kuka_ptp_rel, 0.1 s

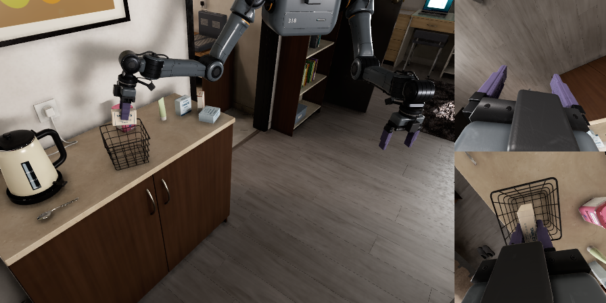R joints 14 30 56 78 16 -94 -1, 299 -804 197, 9 -26 -96, -97 -25 -3, 28. L joints 37 -4 -6 68 1 -105 6, 622 171 171, 0 0 -100, 0 -100 0, 94. Torso joints 646. Base. Camera 1379 -613 776, -79 16 -59, 19 98 2

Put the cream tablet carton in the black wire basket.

R: PTP_REL {A1 0.76, A2 0.30, A3 0.15, A4 -2.18, A5 -0.47, A6 1.53, A7 -0.24}
R: GRIP(18.0)
L: PTP_REL {A1 0.07, A2 -0.04, A3 -0.01, A4 -0.11, A5 0.01, A6 0.05, A7 0.01}
